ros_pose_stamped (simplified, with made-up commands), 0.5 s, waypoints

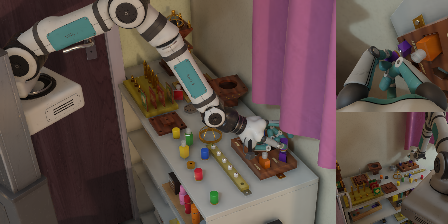R 545 -564 87, 60 -57 -56, 51 81 -27, 20, tips 0 -12 145, -21 7 88, -10 -14 112, -15 20 151, -39 -13 146. Base. Camera -594 -1286 1115, 57 61 -55, 69 -72 -8
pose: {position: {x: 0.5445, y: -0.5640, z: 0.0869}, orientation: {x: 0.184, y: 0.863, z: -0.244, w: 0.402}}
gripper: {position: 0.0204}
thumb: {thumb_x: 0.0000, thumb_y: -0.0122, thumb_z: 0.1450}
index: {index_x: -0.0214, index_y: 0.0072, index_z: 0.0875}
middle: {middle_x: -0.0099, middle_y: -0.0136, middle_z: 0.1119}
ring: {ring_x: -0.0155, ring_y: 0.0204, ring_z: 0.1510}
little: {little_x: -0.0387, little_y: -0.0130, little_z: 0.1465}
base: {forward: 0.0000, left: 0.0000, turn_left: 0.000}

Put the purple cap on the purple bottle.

pose: {position: {x: 0.5469, y: -0.5617, z: 0.0847}, orientation: {x: 0.342, y: 0.789, z: -0.350, w: 0.372}}
gripper: {position: 0.0058}
thumb: {thumb_x: 0.0000, thumb_y: -0.0059, thumb_z: 0.1421}
index: {index_x: -0.0201, index_y: 0.0066, index_z: 0.0934}
middle: {middle_x: -0.0115, middle_y: -0.0164, middle_z: 0.1048}
ring: {ring_x: -0.0095, ring_y: 0.0123, ring_z: 0.1473}
little: {little_x: -0.0386, little_y: -0.0130, little_z: 0.1464}
